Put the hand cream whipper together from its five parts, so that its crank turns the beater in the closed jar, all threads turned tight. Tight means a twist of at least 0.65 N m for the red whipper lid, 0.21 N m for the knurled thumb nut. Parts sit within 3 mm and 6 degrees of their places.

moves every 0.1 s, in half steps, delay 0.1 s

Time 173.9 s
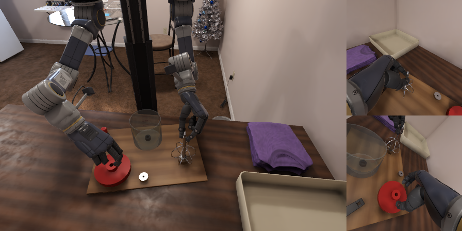C543 R450616330500600500592500461056t515512624i524582625m506582625r490540566l479539559e393588403 L511603341465576446416500555000t515464625i516442626m506456570r490460562l479461556e520607449

L497466505
L491450511500502500500
L480432517500504500500
L471422522500506500500
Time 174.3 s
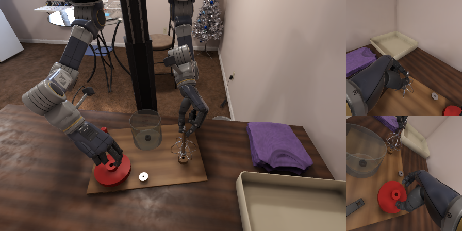C543 R450616330500600500592500461056t515512624i524582625m506582625r490540566l479539559e393588403 L510596342464576446417500555000t515464625i516442626m506456569r490459561l479460555e520605446

L467422526500508500500
L459428530500510500500
L450438537500510500500
L440454544500508500500e487482485
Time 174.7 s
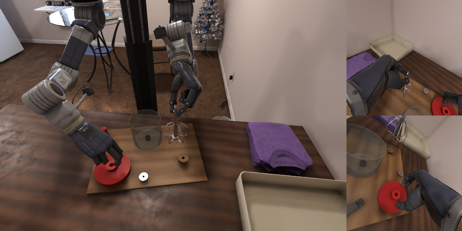C543 R450616330500600500592500461056t515512624i524582625m506582625r490540566l479539559e393588403 L500578348461576449421500561000t515464625i516442626m506456568r490459561l479460555e517598439

L435472548500508500500
L435488548500508500500
L438496545503508500500
L446498538503506500500
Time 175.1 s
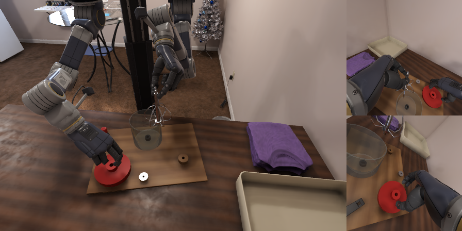C543 R450616330500600500592500461056t515512624i524582625m506582625r490540566l479539559e393588403 L486573358458577451424500565000t515464625i516442626m506456568r490459561l479460555e513598438

L458498531500504500500
L473500523500504500500
L485502516
L492504509t502494498
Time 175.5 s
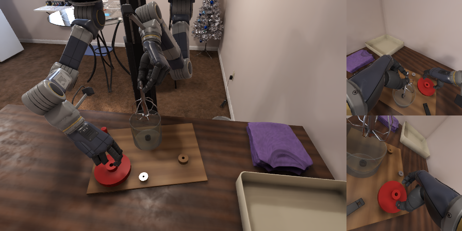C543 R450616330500600500592500461056t515512624i524582625m506582625r490540566l479539559e393588403 L478573363457577453426500567000t515464625i516442626m506456568r490459561l479460555e510598439

hold
hold
hold
hold
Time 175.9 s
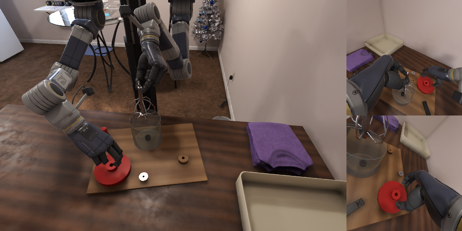C543 R450616330500600500592500461056t515512624i524582625m506582625r490540566l479539559e393588403 L477573364457577453426500568000t516464625i516442626m506456568r490459561l479460555e509599439

hold
L503504503
L504514502
L507526502
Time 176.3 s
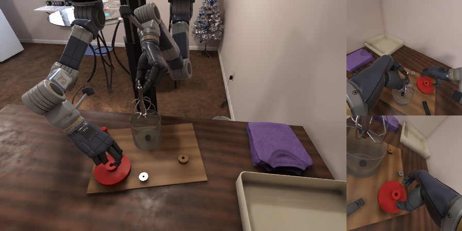C543 R450616330500600500592500461056t515512624i524582625m506582625r490540566l479539559e393588403 L477574364457577453426500568000t516464625i516442626m506456568r490459561l479460555e510599440

L508536503
L505546503
L504554502
L504558502
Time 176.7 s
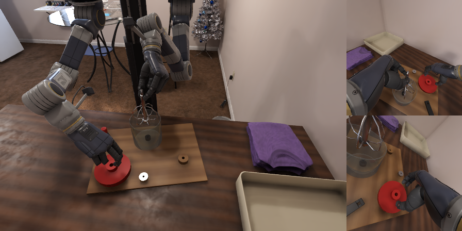C543 R450616330500600500592500461056t515512624i524582625m506582625r490540566l479539559e393588403 L478584364457577453426500568000t516464625i516442626m506456568r490459561l479460555e511606447

L503556503
L501548504
L501538504
L500524503
